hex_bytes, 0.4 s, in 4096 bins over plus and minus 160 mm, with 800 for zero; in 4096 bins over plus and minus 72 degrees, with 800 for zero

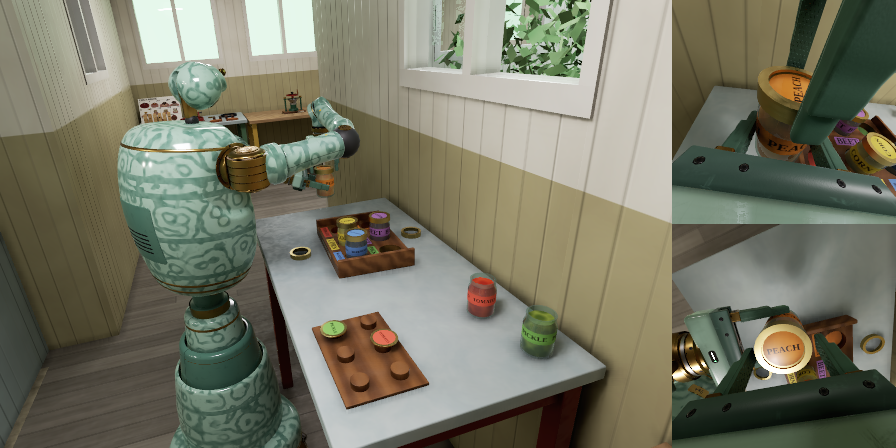R -70 431 1519, -1 100 -1, 98 1 21, 82. L -72 491 1520, 93 34 9, 10 0 -99, 67. Base. Camera 662, -2 40 92, 100 6 0

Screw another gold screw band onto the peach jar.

7FB7FE7FD7F48076A2418800800800800800800805800800800
